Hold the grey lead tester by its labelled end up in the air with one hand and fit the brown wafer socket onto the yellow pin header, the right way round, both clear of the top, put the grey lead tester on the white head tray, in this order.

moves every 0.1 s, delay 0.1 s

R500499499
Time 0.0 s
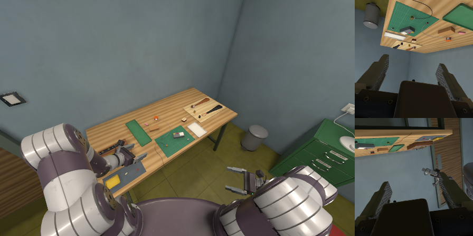C544 R563671312411528536463500407094e586594279 L439659345543556571417494555094e426561288

B503498503
L499499499 B510494510
R500500501 B521489520
B531484530
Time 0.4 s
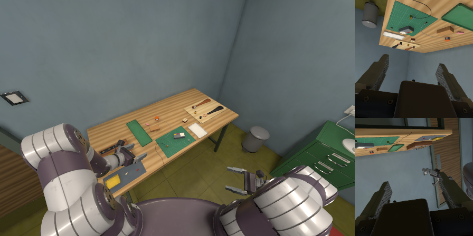C544 R563671313411528536463501407094e587594279 L439659346543556571417494555094e427561290

B540479538
B547475545
B553472551
B557471555
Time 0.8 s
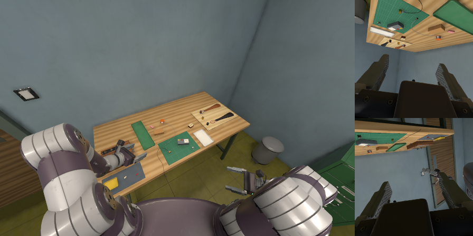C544 R563671313411528536463500407094e585594275 L439659346543556571417494555094e425561287

B559470557
B558471556
B556472553
B551474549
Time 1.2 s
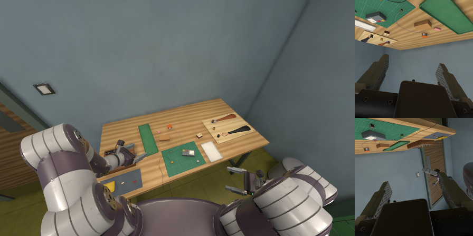C544 R563671312411528535463500407094e586594279 L439659345543556571417494555094e425561288

B545477543
B536481535
B527485526
B517491516
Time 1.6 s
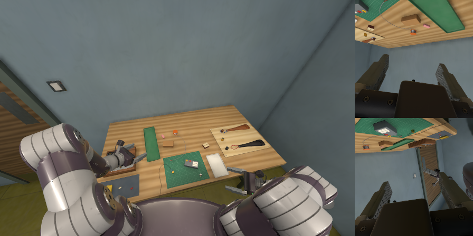C544 R562671311411528535463500407094e585594275 L438659345543556570417495555094e425561286

hold
hold
hold
hold
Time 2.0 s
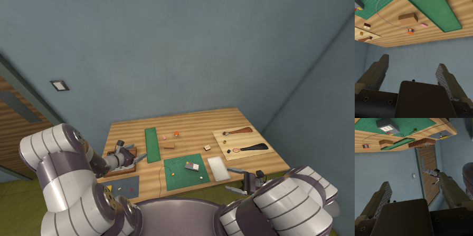C544 R562671312411528535463500407094e586594278 L439659345543556571417494555094e426561287

hold
hold
hold
hold
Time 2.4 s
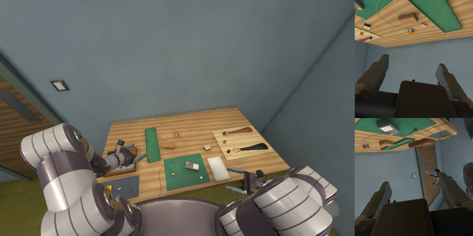C544 R563671312411528536463500407094e586594279 L439659345543556571417494555094e426561288

R499499499499500500476 L500499499500501500460
R497497501493501500500 L504498500501507504460
R495494504487503501500e499485506 L508496500501514507460e502498500
R492491506481504502500 L511496500501521510480
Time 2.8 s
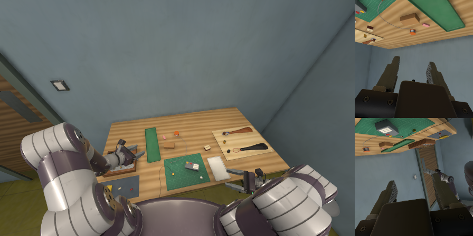C544 R562671313411530535462494408070e586593279 L440659346546557568421491561054e426560289

R491490507476505502500 L514496501502526513500
R490492508474506501500 L514498501503528514500
R490495508474506501500 L514500501504529513500
R490497507474507500500 L514503500504529513500
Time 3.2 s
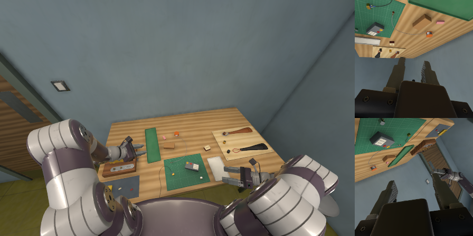C544 R558668316413540529455462419070e582585282 L446658346557565550453476585034e429559290

R491498508475508500500 L514504500505528512500
R491499508475510500500 L514505500506528512500
R491500507475510499500 L513505501506529511500
R490500507476510498500 L513506501506529511500
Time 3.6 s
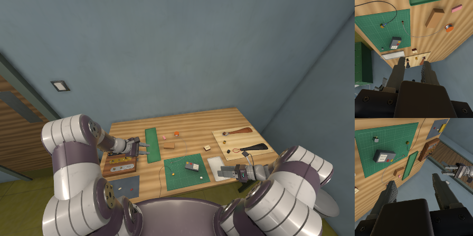C544 R554668319416549524447438442070e578579286 L451660346561572532492466594034e431559295

R490501508477511498500 L512507500507528511500
R490502508476513498500 L512508500507528510500
R491503508477513497500 L512509500507529509500
R491504508478514497500 L511510501508529509500
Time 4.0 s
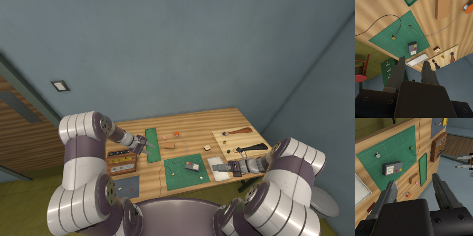C544 R550669324422560517438424482070e573575289 L458664347558581510543459581034e435561301

R491505508478515496500 L511510502508529509500
R491506508478515496500 L511511501508529508500
R490507507479516496500 L511512501508529508500
R490508507480517495500 L511513502509529507500
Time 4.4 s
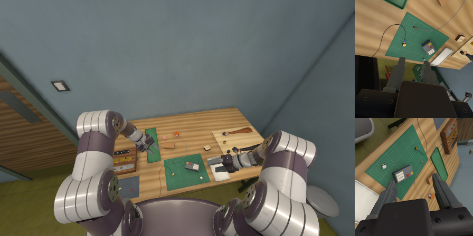C544 R546672328429569512434428522070e568572293 L462670348549587497577459548034e440564307

R491509508481517494500 L510513502509529507500
R491509509482518494500 L510514502509529507500
R490510509482519494500e488501508 L511515503509529506500
R490512508483520494500 L510516503509529506500
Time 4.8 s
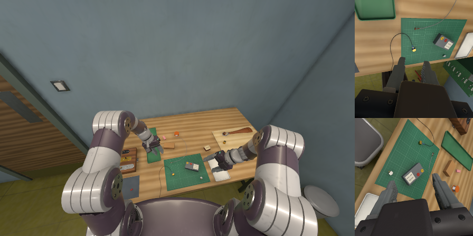C544 R541676332438578509439445557070e564570297 L467676349536593489593464505034e446568311

R491513508484521494500 L510517502509529506500
R491514509485521494500 L510517503509529505500
R490515509485521493500 L511518503508529505500
R490516509486522493500 L511519504509530505500
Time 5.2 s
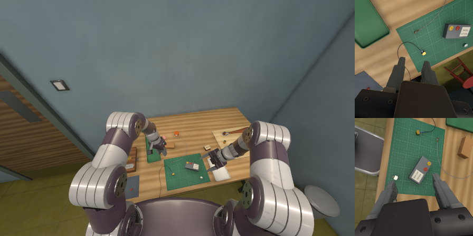C544 R537681336447585506458467585070e559571302 L471683351523597488588474459034e453572314

R491517510488523493500 L510520504509530504500
R491518509489523493500 L510521504509530504500
R490520509490524493500 L511522504509529504500
R490523510491524493500 L511524504509529504500
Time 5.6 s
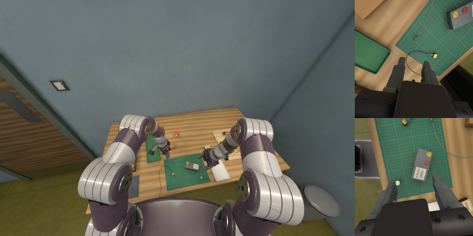C544 R533689340458591506487488598070e553573309 L476692353512599492561486422034e460578317

R491525509492524493500 L511526505508529504500
R492522508494521495500 L509524504507525503500
R494518506496516496500 L507518503506519502500
R497510502498509497500 L504509501504510501500
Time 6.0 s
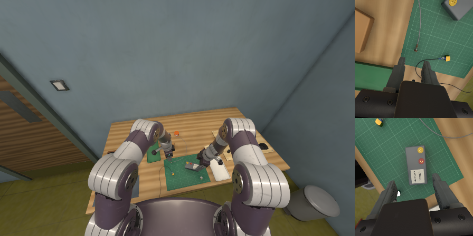C544 R529700344468595507520499598070e547579316 L480703355506600499526498404034e466586319

R499502500
L499499499501500500500
L499499499
hold
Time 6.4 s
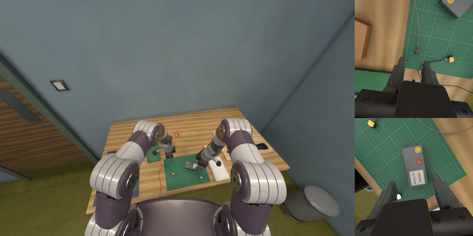C544 R529701345471595508525500597070e545581317 L481705355505600501520500402034e467588319

hold
hold
R499498499 L499498499
hold
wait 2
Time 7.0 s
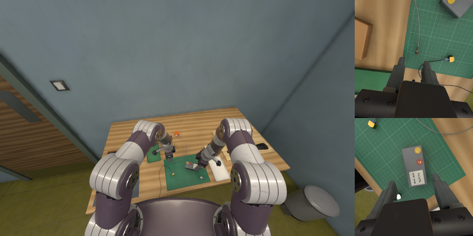C544 R529701345470595508525500597070e545581317 L481704355505600501521500402034e467587319

R500505500500500500496 L504506499500500500482
R499511501 L508513498500499500500
R499517502 L511519498500498500500
R498519502500500501500 L512522498500498500500
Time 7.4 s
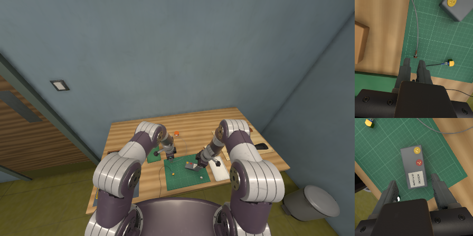C544 R529704345470595508525500597066e545583318 L482707355505600501521500402016e469590320

R498517501 L511521499500498500500
R497513501500500500500 L508518499500498499500
R497511500 L504514498
R496510499 L501510499
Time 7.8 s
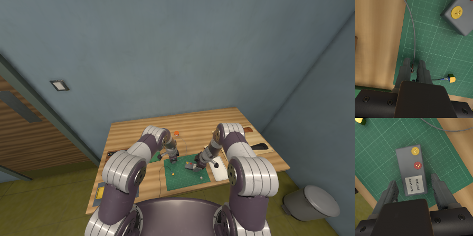C544 R527712346470595507525501597066e544591321 L487717355505600501525499403016e472598322

R496510499 L500506499
R496509500 L500504499
R497508501 L500502499
R498506500
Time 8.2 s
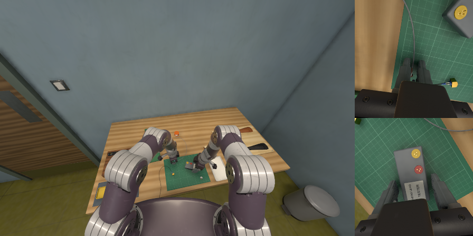C544 R526716347470595507525501597066e543595322 L487720355505600501525500403016e473601323

R499503500
hold
hold
R500500499500500500460 L500501499500500500484
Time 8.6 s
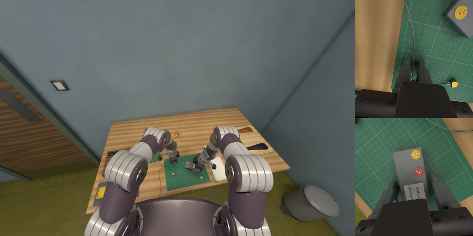C544 R526718347470595507525500597066e543597323 L487720355505600501525499403016e473601323

R500500499500500500460
R500500499500500500460
R500499499500500500490
R499499499500500500490
R499499499500500500490
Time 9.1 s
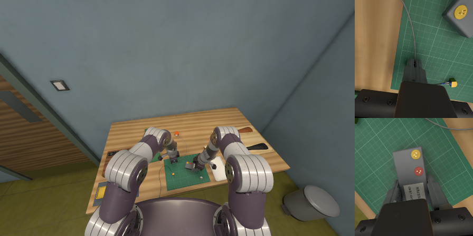C544 R526718347470595508525500597049e543597322 L487720355505600500525499403003e473601323

R500498499 L500499500
R500489500 L500489500
R500478500 L499477500
R499472499e500478493 L499470499
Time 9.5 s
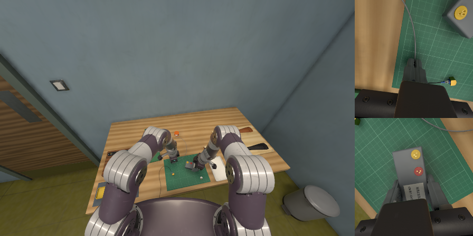C544 R526715347470595508525500597049e543595321 L487717355505600501525500403003e472600322

R499474498 L499472498
R499484499 L500483498
L500494499
hold
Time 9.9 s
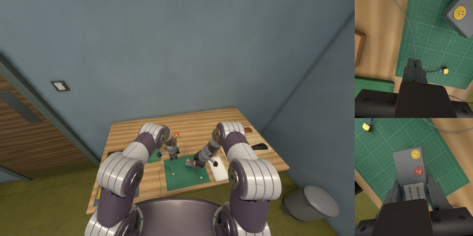C544 R526707347470595508525500597049e543587320 L487709355505600501525500403003e472592321

hold
hold
R500498498
hold
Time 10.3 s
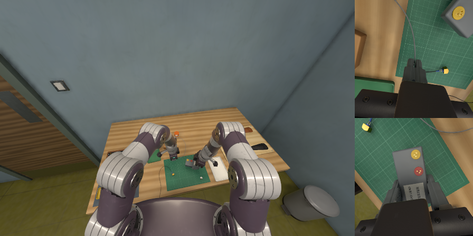C544 R526707347470595507525500597049e543587319 L487709355505600501525499403003e472592320

hold
hold
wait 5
R497489500501496502500 L495487509505500501500
R493479500502492504500 L489474520511500501500
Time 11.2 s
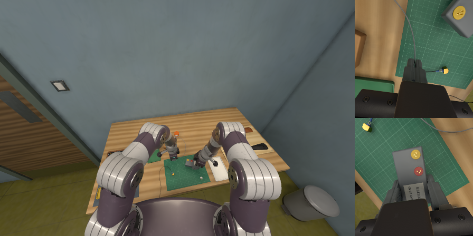C544 R526707347470595507525500597049e543587319 L487709355505600501525499403003e472592320

R490470500504489506500 L487462531517500500500
R487466501506486507500 L488455537521500498500
R485467502506483508500 L496450539523502493500
R484470502506482509500 L505448535523505488500
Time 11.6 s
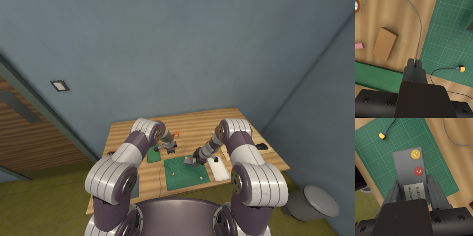C544 R523698347463593507512497599049e544579315 L483697365505598519524517405003e467581315

R485475502506483510500 L516452522519508483500
R486479501506484509500 L526457506514511478500
R486483500506483509500 L533462487508514474500e482523458
R486486500506482509500 L535468471501516473500e486504478
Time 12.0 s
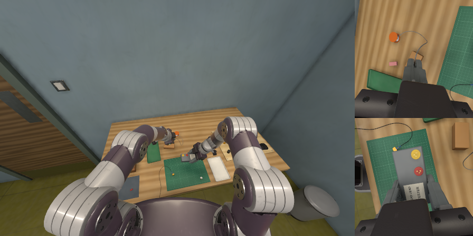C544 R516685348449586504485486598049e544575313 L489674377531583547523541412003e458582298

R486489501506483509500 L532476459494517473500e490495490
R486493502506483510500 L527483450488518474500e491494498
R486498501506482510500 L519492441483519476500e492497504
R486500500507483509500 L512498438481518479500
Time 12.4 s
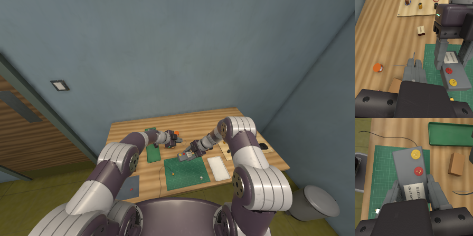C544 R509680349438578496462475589049e545577315 L502663362568566532517529406002e454581291

R486505499507483509500 L503506450484514485500
R486509499506483509500 L495513469489510491500
R489514501505485508500 L491518485493506494500
R492518501505489507500e498529505 L491518494
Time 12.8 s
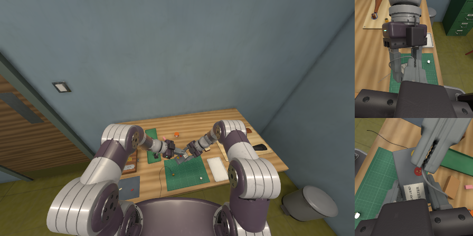C544 R503687350431570485444461573049e544588322 L504669344583555507503507400002e453575310

R495512498503494504500e499523497 L494509497e493508543
hold
R500498497501500500500 Le495504527
L499500499e495506525
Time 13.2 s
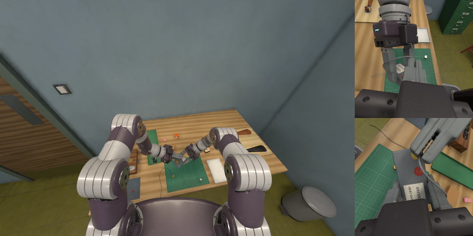C544 R501695349428566480439454565049e543600322 L502677341583555504502504400002e452579319

Le495507522
Le495506521
Le495506521
Le495506522
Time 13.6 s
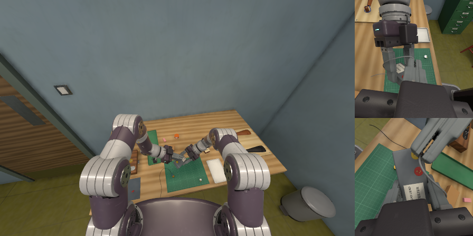C544 R501697349428567480439454565049e543601323 L502679341583555504502504400002e452580320

Le495506522
Le495506522
R500498498 Le495506522
Le495506522
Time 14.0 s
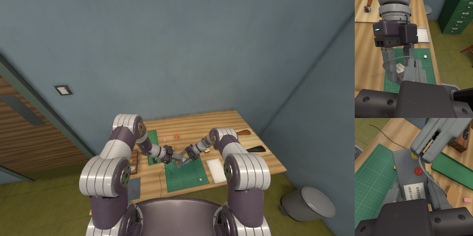C544 R501697349428567480439454565049e543601323 L502678342583555504502504400002e452580321

Le495506522
Le495506522
Le495506522
Le495506522
Le495506522
Le495506522
Le500499509
Le500499509
R499498499500500501500 L500498499500500500500
R498496499498498504500 L501496500498499501500
R497494499497497508500 L502494500497498504500
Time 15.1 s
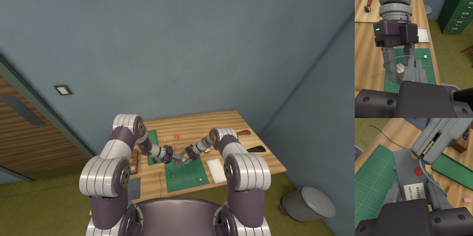C544 R501696349428566480439454565049e543601323 L502678341583555504502504400002e452580320

R495493499496496511500 L502493500497496508500
R494492499496496512500 L502493499497495511500
R494491498496495512500 L501492498496495512500
R495491498496496512500 L501493498496495511500
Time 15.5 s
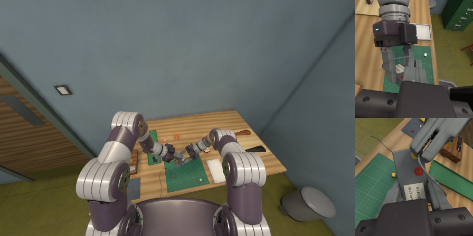C544 R499694349421554472442449564049e544606325 L502676342577564505507500400002e455573317

R496492498497497510500 L501494499497496509500
R497494499498498507500 L499497499498498507500
R498497499 L497500498499499504500
L497501498
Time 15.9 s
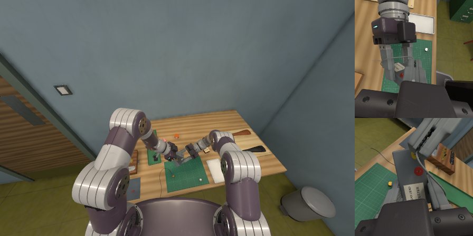C544 R497691349416541465447444563049e545612328 L502674342567574506513496401002e458567312

hold
hold
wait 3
R499499500
hold
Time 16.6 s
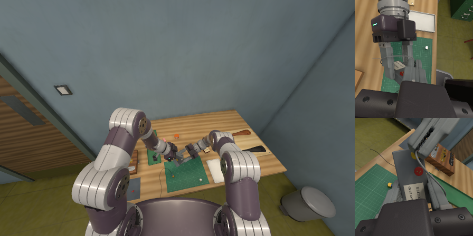C544 R497691349415541465447444563049e545612328 L502674341566575506513496401002e458567312

hold
hold
L500501498
L499503498500500501500
hold
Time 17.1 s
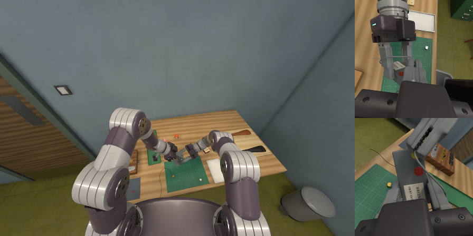C544 R497691349415541465447444563049e545612328 L502675341566575506513496401002e458567312

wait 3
L499500499
L499501499
L498501498
L497501498
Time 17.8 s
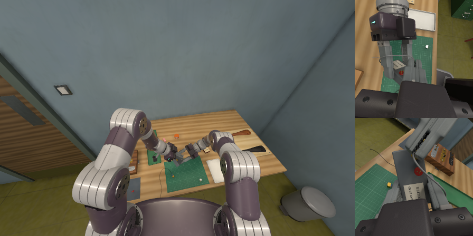C544 R497691349415541466447444563049e545612328 L501676341566575506513496401002e458567313

L496502498500501500500
L495503498
L495503498
L495503498
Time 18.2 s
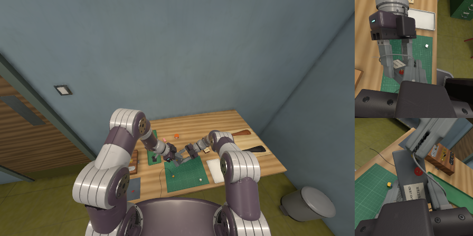C544 R496691349416542466447444564049e544612328 L500676341566575505512496401002e458568313

R502497499499499502500 L495503498
L495503498500500501500
L495502498
hold
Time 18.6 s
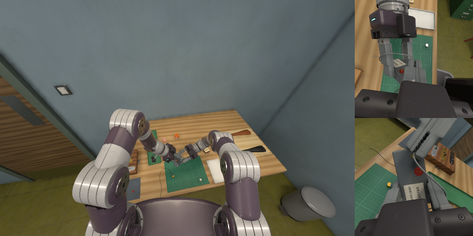C544 R496692349416542466447444564049e544612328 L499677341567574505512496401002e457569314

Le499500505
L497501498
hold
hold
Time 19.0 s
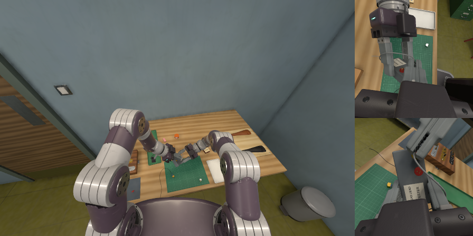C544 R496692349416542466447444564049e544612328 L499677341567574506512496401002e457569314

L498501498
L499500499
L501499499
L502498499
L502498499
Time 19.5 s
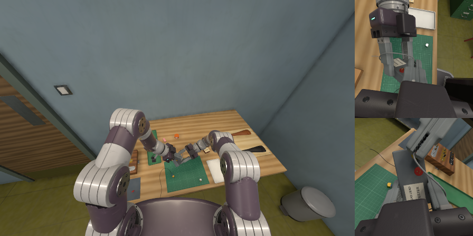C544 R496691349415541466447444564049e545613328 L500677341566575505512496401002e457569314

L502498499499499501500
hold
hold
hold
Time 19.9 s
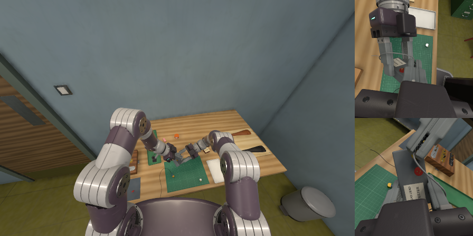C544 R497691349415540465447444564049e545613328 L500677341565576505513495401002e458568314

L500499499
L499500499501501500514
hold
L499499499500500500500
L500499499
hold
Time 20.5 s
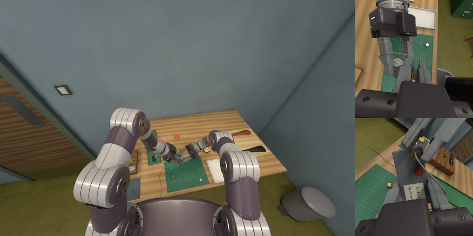C544 R497691349415540465447444564049e545613328 L500677341565576505513496401016e458568314

hold
L499498499
L495493498
L489487498
L484482498
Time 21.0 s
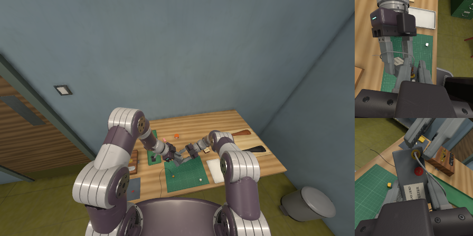C544 R497691349415540465447444564049e545613328 L498675341565576505513496401016e457567313

L479479497500500500514
L472476498
R500497499500501500500 L467474498
R503489499497507498500 L467477499
